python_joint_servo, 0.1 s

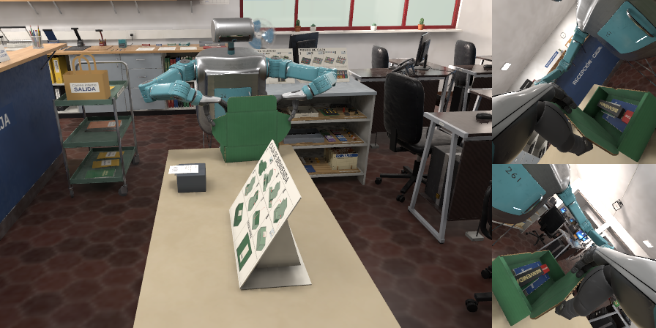R joints 88 38 -68 77 131 -76 -77, 536 -105 208, 2 40 -92, -31 87 38, 63, tips 15 7 124, 21 85 125, 4 86 125. L joints 96 50 -81 80 142 -74 -85, 528 174 209, 5 -40 -92, 27 89 -38, 64, tips 15 -7 124, 21 -86 125, 4 -86 125. Torso joints 230. Base. Camera 2245 -262 715, -91 14 -39, 16 99 0
right.servo_j([1.542, 0.667, -1.181, 1.345, 2.287, -1.322, -1.340])
right.gripper.move(0.063)
right.move_thumb(0.015, 0.007, 0.124)
right.move_index(0.021, 0.085, 0.125)
right.move_middle(0.004, 0.086, 0.125)
left.servo_j([1.675, 0.871, -1.412, 1.393, 2.487, -1.293, -1.480])
left.gripper.move(0.064)
left.move_thumb(0.015, -0.007, 0.124)
left.move_index(0.021, -0.086, 0.125)
left.move_middle(0.004, -0.086, 0.125)
torso.move(0.230)
base.move(0.000, 0.000, 0.000)

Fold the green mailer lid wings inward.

right.servo_j([1.507, 0.766, -1.182, 1.519, 2.262, -1.134, -1.186])
right.move_thumb(0.015, 0.008, 0.124)
right.move_middle(0.004, 0.086, 0.126)
left.servo_j([1.651, 0.974, -1.409, 1.560, 2.473, -1.105, -1.342])
left.gripper.move(0.063)
left.move_thumb(0.015, -0.008, 0.124)
